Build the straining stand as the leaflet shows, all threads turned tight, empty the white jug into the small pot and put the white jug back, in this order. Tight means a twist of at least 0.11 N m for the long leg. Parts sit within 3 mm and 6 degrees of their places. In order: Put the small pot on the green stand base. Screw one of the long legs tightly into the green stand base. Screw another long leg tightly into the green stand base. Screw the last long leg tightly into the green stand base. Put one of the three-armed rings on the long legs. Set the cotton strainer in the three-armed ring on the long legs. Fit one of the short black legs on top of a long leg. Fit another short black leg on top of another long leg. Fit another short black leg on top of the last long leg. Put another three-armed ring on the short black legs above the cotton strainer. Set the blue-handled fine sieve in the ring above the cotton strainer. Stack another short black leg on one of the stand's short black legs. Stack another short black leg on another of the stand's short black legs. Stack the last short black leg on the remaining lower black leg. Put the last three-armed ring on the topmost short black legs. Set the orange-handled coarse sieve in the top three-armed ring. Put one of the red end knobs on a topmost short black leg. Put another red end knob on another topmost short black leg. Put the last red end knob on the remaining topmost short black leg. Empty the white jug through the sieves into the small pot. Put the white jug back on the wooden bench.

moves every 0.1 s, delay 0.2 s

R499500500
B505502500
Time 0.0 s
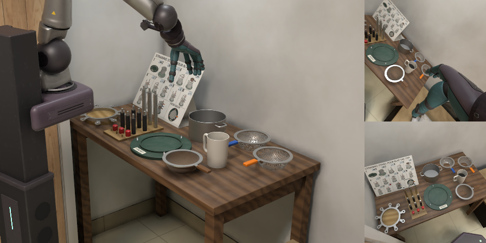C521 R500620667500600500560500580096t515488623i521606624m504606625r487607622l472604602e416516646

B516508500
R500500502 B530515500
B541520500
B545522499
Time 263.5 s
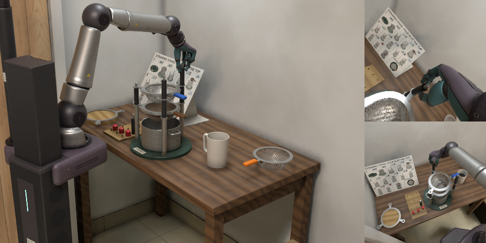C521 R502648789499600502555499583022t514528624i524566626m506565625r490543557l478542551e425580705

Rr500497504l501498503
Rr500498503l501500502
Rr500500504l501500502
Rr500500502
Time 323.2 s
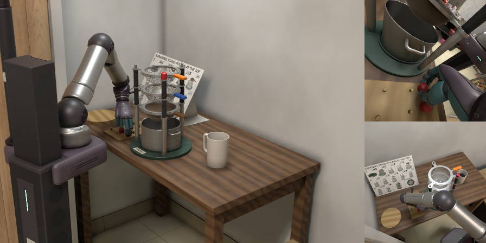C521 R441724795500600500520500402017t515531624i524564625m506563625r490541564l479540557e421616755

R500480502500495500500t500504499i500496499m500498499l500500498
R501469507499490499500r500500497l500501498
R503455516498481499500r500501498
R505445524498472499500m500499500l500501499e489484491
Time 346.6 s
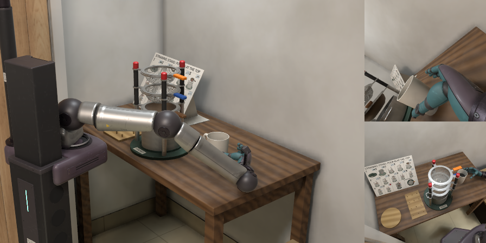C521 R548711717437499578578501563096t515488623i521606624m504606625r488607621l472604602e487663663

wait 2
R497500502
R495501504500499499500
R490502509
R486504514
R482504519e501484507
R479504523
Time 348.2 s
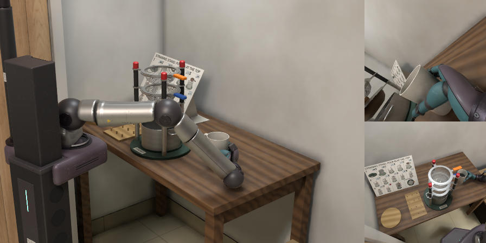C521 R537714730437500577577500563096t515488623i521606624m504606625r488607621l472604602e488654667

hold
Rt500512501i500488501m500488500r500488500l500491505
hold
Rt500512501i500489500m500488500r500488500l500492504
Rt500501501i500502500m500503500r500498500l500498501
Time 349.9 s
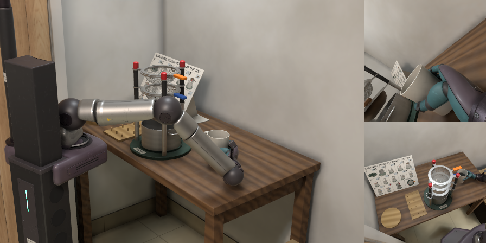C521 R537710730437500577577500563078t515501625i521595626m504594625r487594622l472594607e487651667

R494456508500502499500
R493451511500503500500
R491448513500503500500e486454505
R490447516500503500500
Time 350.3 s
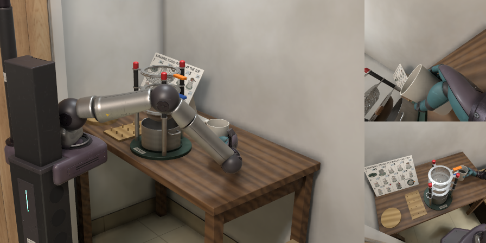C521 R536698732438500579579500562078t515501625i521595626m504594625r487594622l472594607e485640666

R488447518500503500500
R487447520500503500500
R486447521500503500500
R486448523500503500500
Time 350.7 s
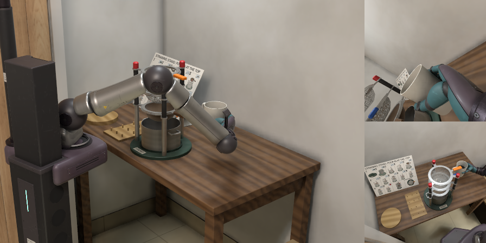C521 R533681738441500581581500559078t515501625i521595626m504594625r487594622l472594607e480624668

R485449524500503499500
R484450524500503499500
R483450525501503500500
R483451526501504500500r501495500l499498501
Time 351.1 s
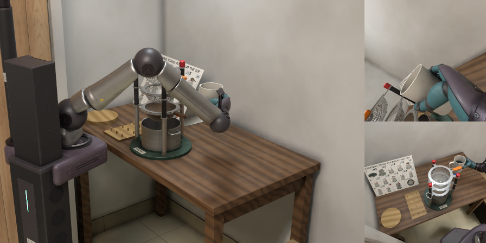C521 R529664746445500583583500555078t515501625i521595626m504594625r487594622l472594607e472610670

R482452527500504500500
R481452527500503500500
R481452528500503500500
R480453529500503500500
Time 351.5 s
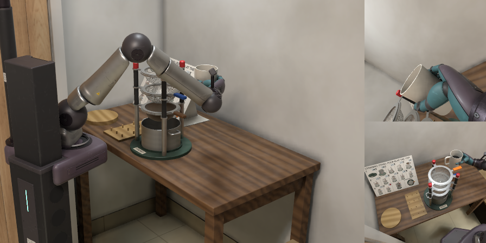C521 R524648755448500586586500552078t515501625i521595626m504594625r487594622l471594608e462599673

R480455529
R479458529500502500500
R480463528
R481469526
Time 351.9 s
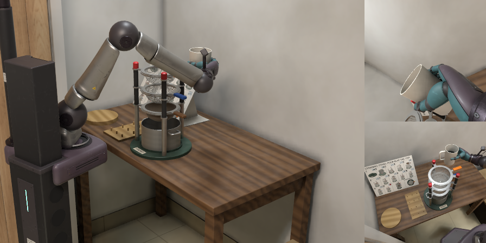C521 R518632765451500587587500549078t515501625i521595626m504594625r488594622l471594608e451590677

R484475522500501499500
R486480518
R489486513
R492492509
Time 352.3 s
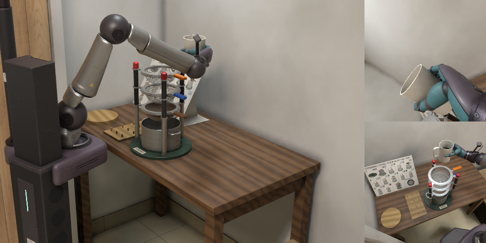C521 R512623774452500588588500548078t515501625i521595626m504594625r488594622l471594608e444585680

R495496505
hold
hold
Rr500495500l501499500
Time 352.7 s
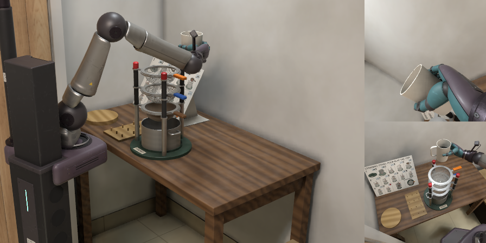C521 R510620777452501588588500548078t515501625i521595626m504594625r488594622l471594608e441583681

hold
hold
R499498499500500498500t500527499l500501500
R498499499500500496500
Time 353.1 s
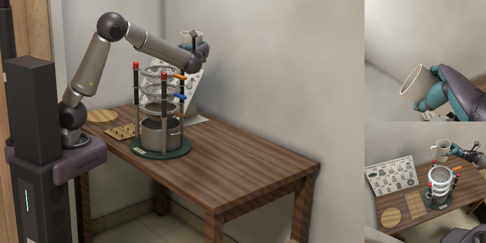C521 R510620777452501588588500548078t516501625i521594626m504594626r487593622l472593608e441583681

R497499498500500491500
R496499497501500487500t500526499r501495500l501499500
R495500497502500483500
R494500498502500480500
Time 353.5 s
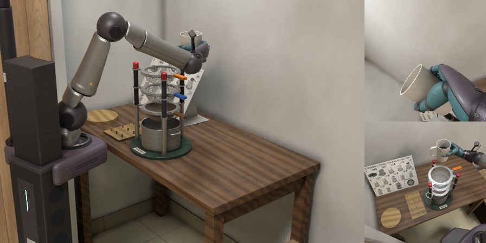C521 R509620777452504588588494548078t515501625i521594626m504594626r487594621l472594607e441583681

R493501498503500478500m500497500l500501500
R492501498504500477500
R493501498504500477500
R493500498504500476500l500499500
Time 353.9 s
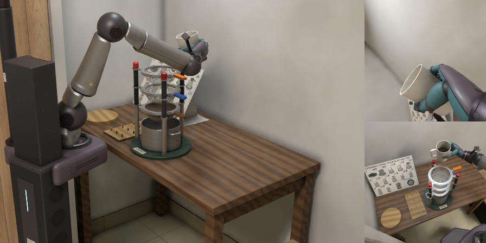C521 R508621777454512588584473548078t515501625i521594626m504594626r488593621l472594608e441584680

R494500498504500476500
R494500498504500478500
R496500499503500485500l500502499
R497499499501500492500
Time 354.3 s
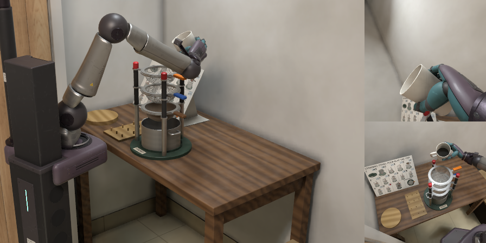C521 R506622776459521589573449546078t515501625i521594626m503594626r488593621l472593608e443584680

R498499499
hold
hold
Rt498527499m501497500
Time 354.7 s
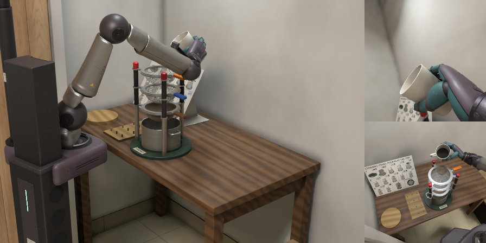C521 R505623776461523589567441545078t516501625i521594626m503594626r488593621l472594608e443585680

hold
R499499499501500495500
R499500499502500489500
R500501499503500485500
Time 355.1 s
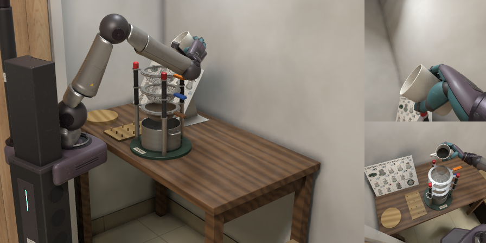C521 R505623776461524589567441545078t515501625i521594626m504594626r488593621l472594607e443585680

R501502500503500484500
R502502500502500484500
R503502500502500485500
R504502500502500486500
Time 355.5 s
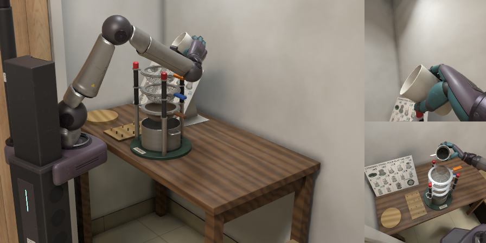C521 R506624776465527590557430543078t515501625i521594626m504594626r488593621l472594607e445586680

R504501500502500487500
R503501500502500489500
R503500500502500490500
R502499499502500491500t502530499i500485501m500493500l501497501
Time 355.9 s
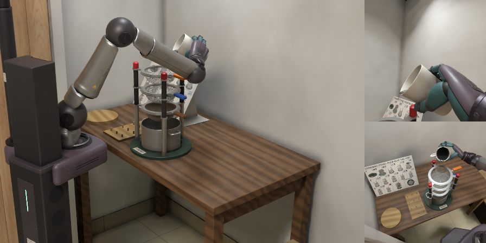C521 R508625777470531590545421542078t515501625i521594626m504594626r488593621l472594607e449588680

R502499499501500493500
R501500499501500494500
R501500500501500495500t500530498r500496500l500498501
R500499500501500495500
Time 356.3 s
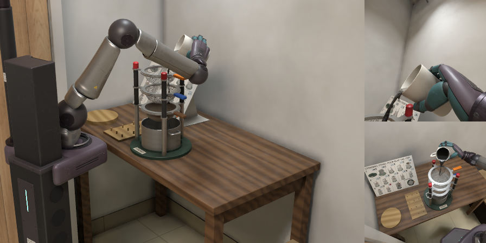C521 R509625777473532591537416540078t517500625i521594626m504593626r488592621l472592608e450589680

R500499500501500496500
R499498499501500496500
R498499499500500496500
R498499499500500495500
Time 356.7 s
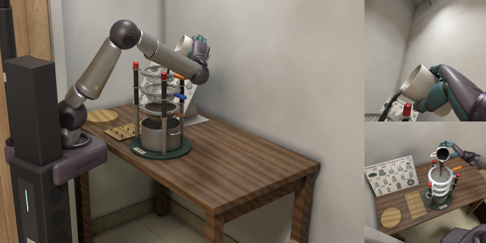C521 R509626777475532591533414540077t518501624i520594626m504593626r487592621l472591609e452590681

R498499499501500495500
R498499499501500495500t499531498i500484500m500493499
R498499499501500496500
R497499499501500495500
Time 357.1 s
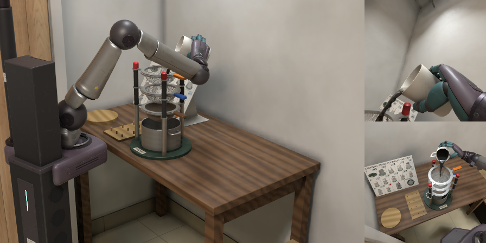C521 R509626777476533591528412539077t518501624i520594626m504593626r487592621l472591609e452590681

R497499499501500495500t499528499i500486501
R497499499501500495500t499527499
R497499499501500495500t499525499i500487501m500494500
R498499499501500495500
